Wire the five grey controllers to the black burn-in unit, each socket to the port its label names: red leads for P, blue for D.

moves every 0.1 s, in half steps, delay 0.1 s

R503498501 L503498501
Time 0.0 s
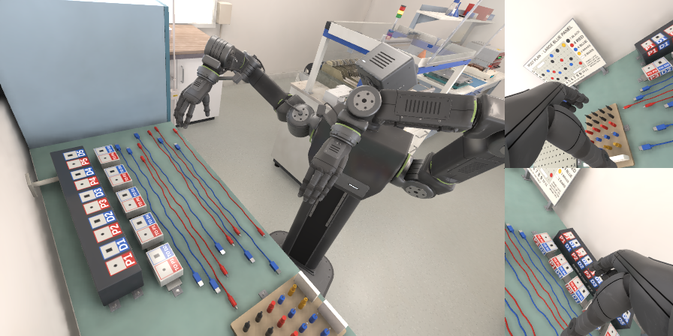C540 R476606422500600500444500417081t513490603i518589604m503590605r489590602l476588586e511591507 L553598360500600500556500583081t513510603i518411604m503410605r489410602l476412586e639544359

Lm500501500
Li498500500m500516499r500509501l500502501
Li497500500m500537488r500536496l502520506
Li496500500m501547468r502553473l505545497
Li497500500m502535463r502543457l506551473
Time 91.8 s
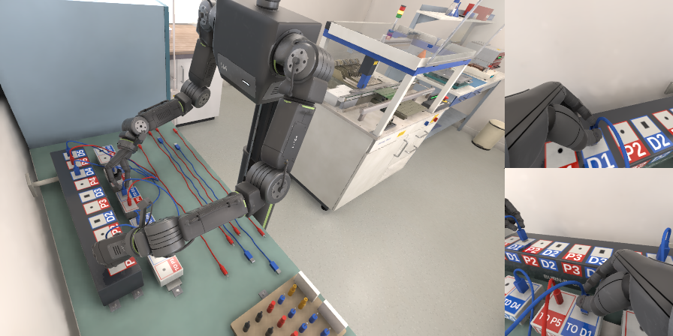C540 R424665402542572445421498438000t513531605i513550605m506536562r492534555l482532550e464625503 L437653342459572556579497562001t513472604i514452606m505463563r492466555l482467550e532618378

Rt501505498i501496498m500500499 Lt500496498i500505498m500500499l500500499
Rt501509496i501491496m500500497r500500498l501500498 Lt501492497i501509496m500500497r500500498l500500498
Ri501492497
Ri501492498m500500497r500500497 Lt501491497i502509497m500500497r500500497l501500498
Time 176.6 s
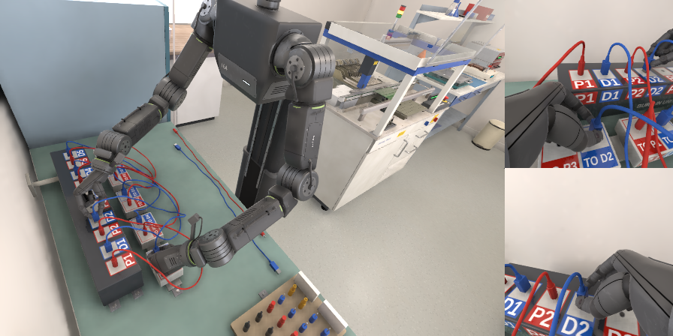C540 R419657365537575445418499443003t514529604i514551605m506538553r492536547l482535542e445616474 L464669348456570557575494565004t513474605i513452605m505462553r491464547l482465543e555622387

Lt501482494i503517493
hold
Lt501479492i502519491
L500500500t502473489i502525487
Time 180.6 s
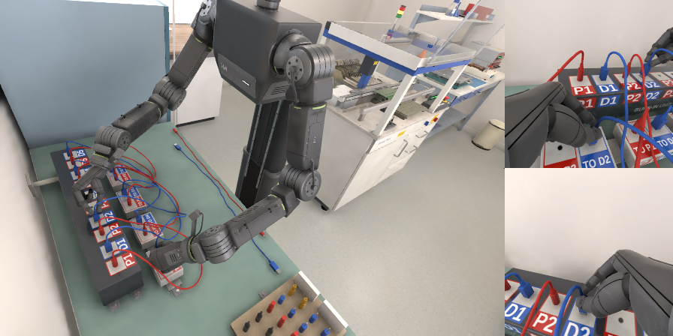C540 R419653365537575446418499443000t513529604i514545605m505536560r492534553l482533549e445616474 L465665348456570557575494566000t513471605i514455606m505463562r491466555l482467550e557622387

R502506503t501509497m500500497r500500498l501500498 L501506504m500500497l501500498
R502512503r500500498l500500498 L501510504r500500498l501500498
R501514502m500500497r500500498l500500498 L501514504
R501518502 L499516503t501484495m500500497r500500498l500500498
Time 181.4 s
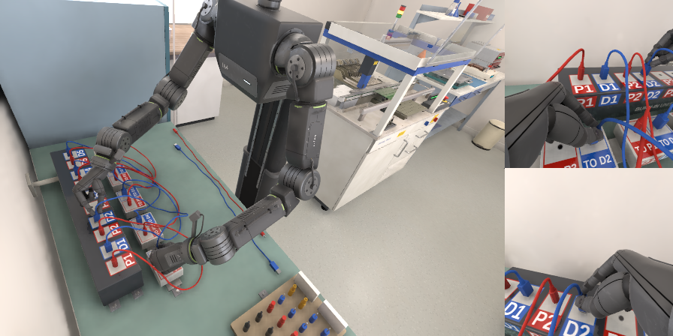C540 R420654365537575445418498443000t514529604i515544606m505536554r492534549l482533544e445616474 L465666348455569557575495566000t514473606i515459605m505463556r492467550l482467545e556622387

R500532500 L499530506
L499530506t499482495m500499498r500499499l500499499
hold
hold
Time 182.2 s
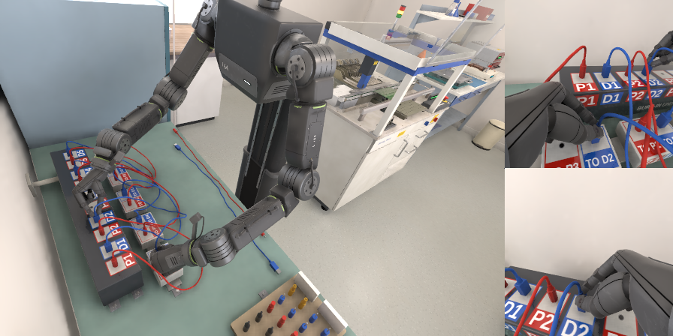C540 R419656365537575444418498443000t515530604i515545606m505538553r491535547l482535543e445616474 L465667348455569556575495566000t514470606i514456606m505462553r492465548l482465543e555622386

hold
R503510501t499507498i500492497r500501500 L501512504t500488497i502509497r500499499
R503500501t500502499i500497499r500501500 L502502503t500496499i501503499r500499500
R500498500t500499500i500501500r500499500 L502500503t500501500i500499500r500501500
R500498500t500499500r500499500 L501498504t499502500i499499500r500501500
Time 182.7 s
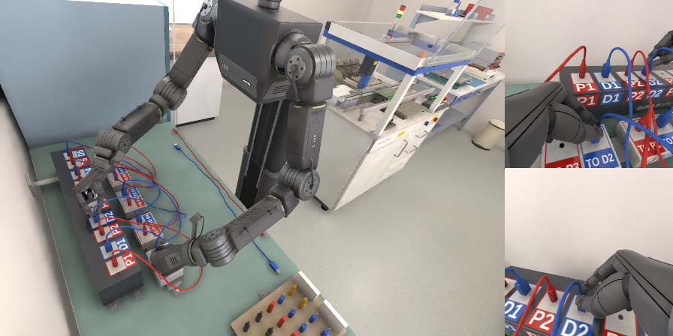C540 R419656365537575445418498443000t514530604i515546606m505538553r491536547l482535543e445616474 L465667347455569557575495566000t515470606i515456606m505462553r492464547l482465543e555622386

R501496502t500498500i500502500 L502498503t499502500i499498500
R502494503t500498500i500503500 L504496502t500502499i499497500
R501486509t500494500i499508500m500500501r500500501l500500501 L506488498t500504499i499493500m500500501r500500501l500500501
R498474516498500501500t499492500i498511499m500499504r500499503l501498502 L510478493499500498500t499507499i498488499m500500502r500502502
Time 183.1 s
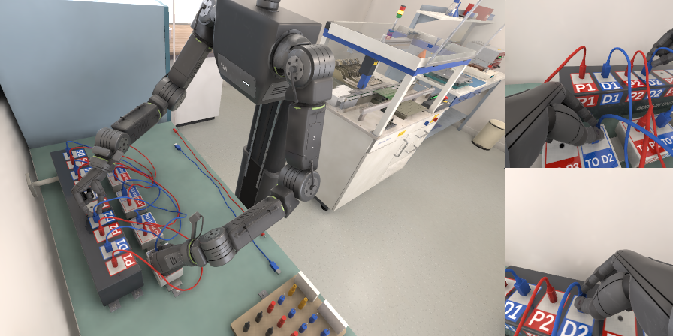C540 R419655365537575446418499443003t514527604i515548606m505538553r491535547l482535543e445616474 L465667347456570557575494565002t514473606i514454606m505462553r492465547l482465543e556622387

R495460528498500504500t499495500i498508499m500500505r500499506l500499503 L517464489495500496500i499488499m500501506r500501505l500501504
R495448542496500508500t499499500m500500505 L526456485490500492500t499503499i500494499m500503505l500501503
R496438563492500517500m500500503l500499505 L538454484484498487500i500499500m500501505r500500503l501501505
R503434583489502527500m500500502r500500502l501499504 L550456481478498481500m500499503r500500502
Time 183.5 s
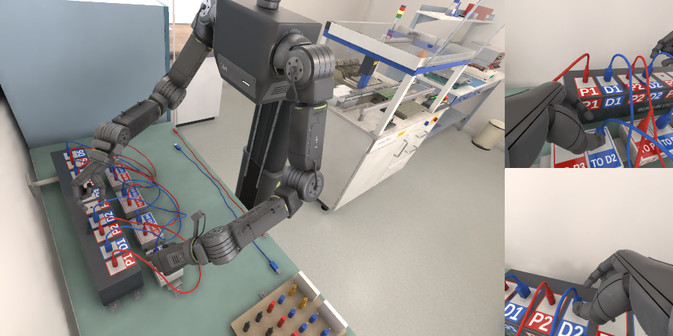C540 R418650368536575445418497443014t514521604i513557605m505538558r491534552l482534545e445617478 L467663346457571555575494566014t513479605i513442605m505464558r492467551l482466546e559621385

R511438603487502535500m500500502r500500502 L562466485472498476500m500499503l500500501
R519446618491502540500 L572474488465500473500r500500502l500500501
R525462627498504540500t499500500r500500501l500500501e537512627 L578486494463500470500
R530478631507504539500i499499500m500500501r500500501e540504625 L581496499462502468500m500500501r500500502
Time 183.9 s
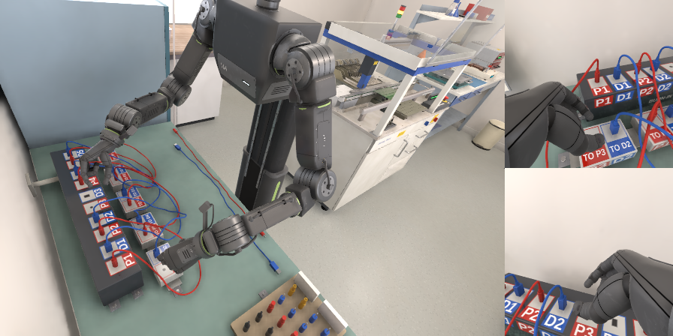C540 R419640384520578440419479445014t513522604i513558605m505537560r491534555l482533549e449621499 L478657342467585542574495567013t513479604i513442605m505463561r492467554l482467549e570617385

R536496632516504535500 L583506505460502469500t500499500
R540510632522506533500i500499500 L585512508460502469500
R542524631527506533500m500499501 L584518514460502469500
R545534631531508532500 L586520517462502468500e549488551
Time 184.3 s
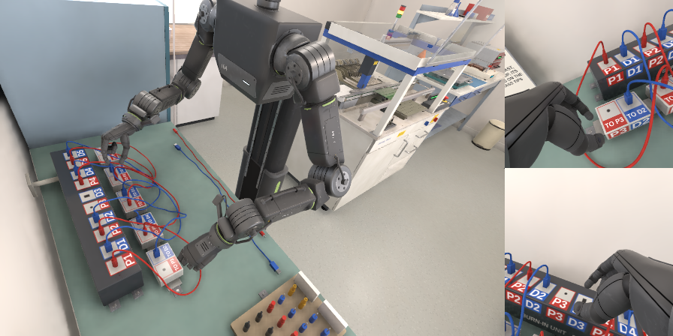C540 R423639405503584446423468445013t512522604i513557605m505537561r491534555l482532550e457620517 L491658342483596523573497568012t513478604i513443605m505464562r492467555l482467549e580614389

R547544627536508531500 L585522522462502468500e546490558
R549552626537510530500 L586524524462502468500
R550558621539510529500 L583524526463502470500
R550560618542510530500 L583524526463504470500
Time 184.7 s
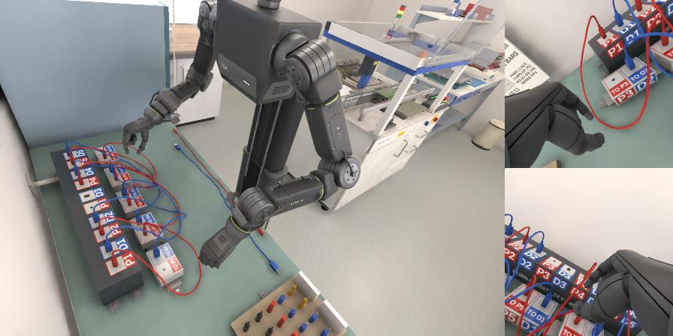C540 R429645423488591460426465443013t512522604i513557605m505536562r491534555l482532550e465618528 L503662344498600505574498568012t513478604i513443605m505464562r492467555l482467549e585613396

R550562614542510530500e582470558 L581524527464504471500
R549562609543510529500e578470549 L579526529465504473500
R549562605545510528500e573470540 L577524528466502475500
R546562601546510525500 L575524529468502473500
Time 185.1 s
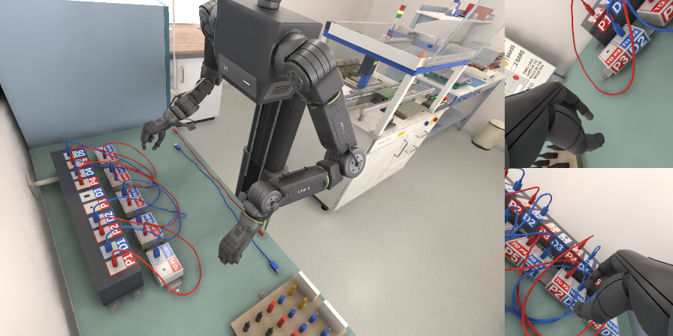C540 R436654441472594481428466439013t512522604i513557605m505536562r491534555l482532550e478614538 L516665347513598486575500567012t513478604i513443605m505464562r492467555l482467549e591610407

R544560598546508525500 L573522530469502475500
R544556594546508525500 L572520529469502475500
R540552589546508522500 L571520527472502476500
R538548585547508519500 L567520525472502476500e505480572
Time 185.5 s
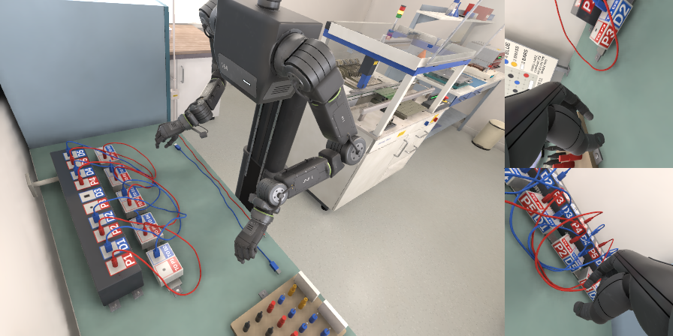C540 R442663457459591505430471435013t512522604i513557605m505536562r491534555l482532550e488609543 L528669351525592469575501566012t513478604i513443605m505464562r492467555l482467549e594607420

R535542578549508515500 L563520523472504476500e507480558
R531538571549506513500 L558518521472504476500e508480545
R526532560549506508500 L551516519474506476500e510482532
R521526553545506506500 L546516518476504478500e507484522
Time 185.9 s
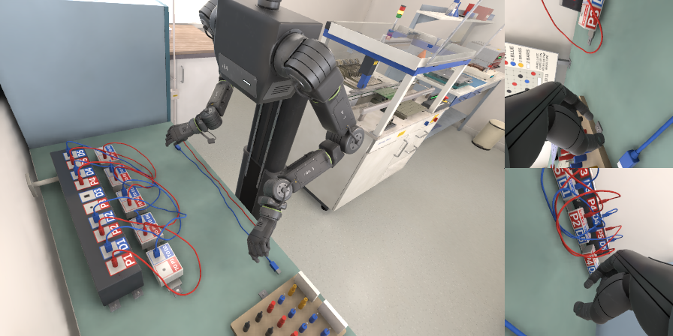C540 R448670472450581531429483431013t512522604i513557605m505536562r491534555l482532550e496607543 L540672355537580453577501564012t513478604i513443605m505464562r492467555l482467549e596604431

R517522547541504504500e532502483 L539516512478504481500e506488516
R514520539536504503500e540500480 L533518509482504483500e502492511
R510522529527502501500e535500481 L524520508487504487500e501498504
R508522523518502502500 L519522507491502489500e501500497
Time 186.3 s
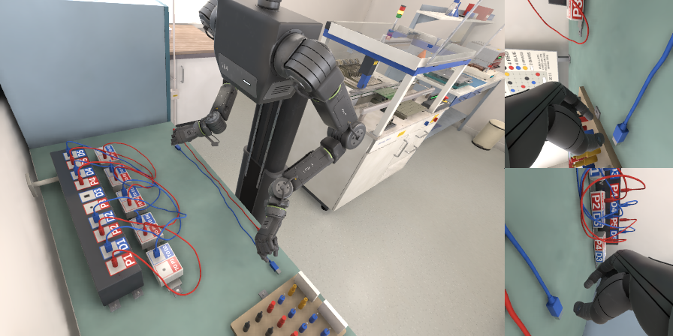C540 R450673480449572547428494431013t512522604i513557605m505536562r491534555l482532550e500607541 L546673357543571445578501562012t513478604i513443605m505464562r492467555l482467549e596602433

R504516514
R502510506506500501500 L506510501
hold
hold
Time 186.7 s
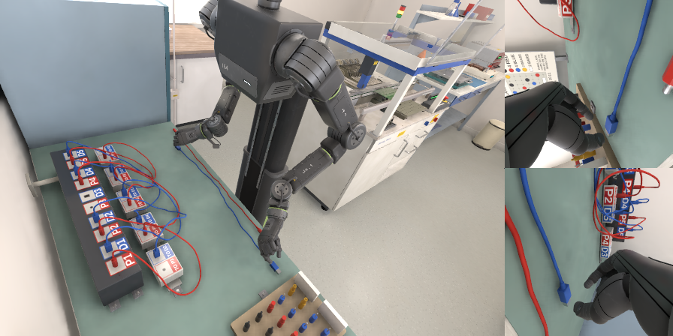C540 R452676483449567553428499431013t512522604i513557605m505536562r491534555l482532550e503608540 L549676357546567441579500561012t513478604i513443605m505464562r492467555l482467549e596602433

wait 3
R497500499 L496500498
R496502498 L495500496
hold
hold
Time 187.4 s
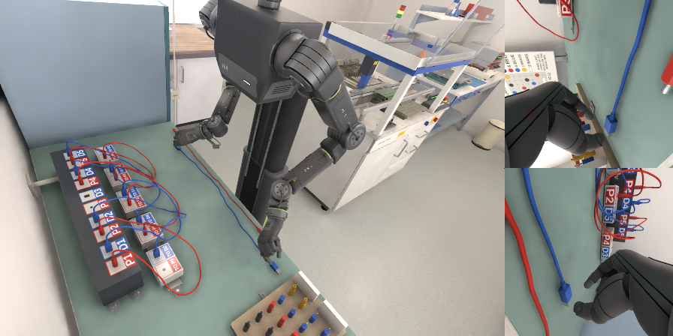C540 R451676483449567554428500431013t512522604i513557605m505536562r491534555l482532550e503608539 L549676357546567441579500562012t513478604i513443605m505464562r492467555l482467549e596602432

hold
R499500498
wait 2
R500510500 L499512498e500504493
R500522500 L501522497e500508486
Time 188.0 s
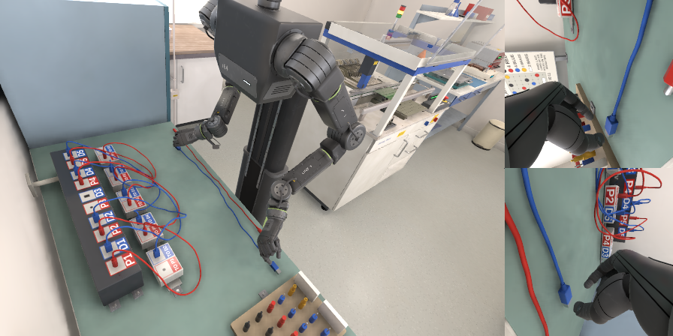C540 R451676482449567554428500431013t512522604i513557605m505536562r491534555l482532550e503608539 L548676357546567441579500562012t513478604i513443605m505464562r492467555l482467549e596603432

R500530500 L501530497e494510484
R500530500 L501530497e492512488
R499528498 L500528500e494510487
R499522498 L498524501e497508485
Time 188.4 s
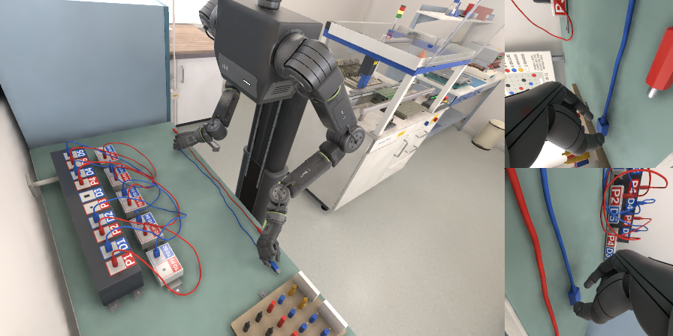C540 R452680483449567554428500431013t512522604i513557605m505536562r491534555l482532550e502609538 L549681356546567441579500562012t513478604i513443605m505464562r492467555l482467549e596604430

R499516498 L497516499e500504486
R500510500 L499510498
hold
hold
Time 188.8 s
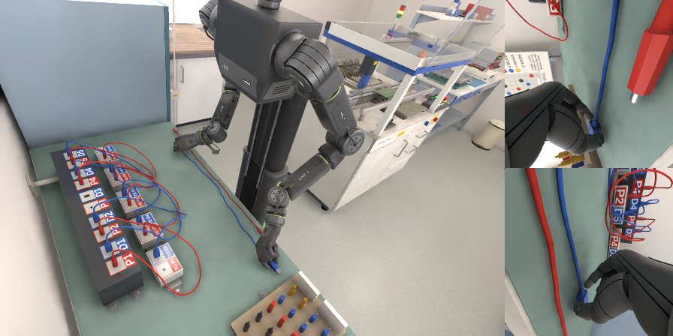C540 R452683482449567554428500431013t512522604i513557605m505536562r491534555l482532550e502610536 L549683357546567441579500561012t512478604i513443605m505464562r492467555l482467549e595605428

Lt500501500
Rt500504500i500496500 Lt500496500i500504500
hold
Ri500496500 Li501505500
Rt500503500i500495500 Lt501496500i501505500
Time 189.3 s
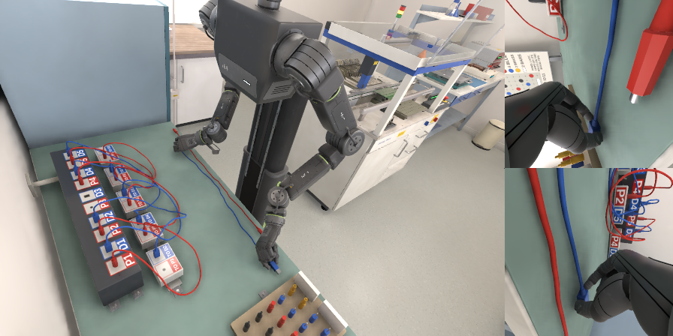C540 R452683482449567554428500431008t512525604i513555605m505536562r491534555l482532550e502610536 L549683357546567441579500561008t512475604i512444605m505464562r492467555l482467549e595605428

Rt500503500i500495500 Li501506500
Rt501503500i501494500 Lt501497500i501507500
Rt501499501 Lt500496500i501507499
Rt501505499i501493498 L500502500500500500500t500499499i501506498
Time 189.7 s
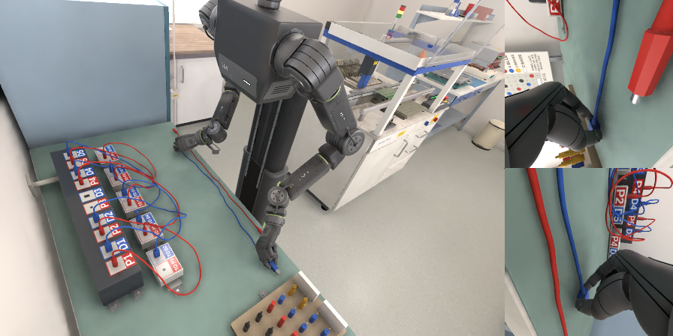C540 R452683482448567553428500431005t512526605i513551606m505536562r491534555l482532550e502610536 L548683356546567441579500561004t512472605i513447606m505463562r492467555l482467549e595605428

R498502501t501512496i502487495m500500498r500500498l501500498 Lt501492497i502511496m500500499r500499499
Rt502517494i503484493m500500497 Lt502486495i503517494m500500497r500500497l500500498
Rr500500497 Lt502484494i503517493
Rt502517494i503483493m500500497l501500498 Li503517494m500500497
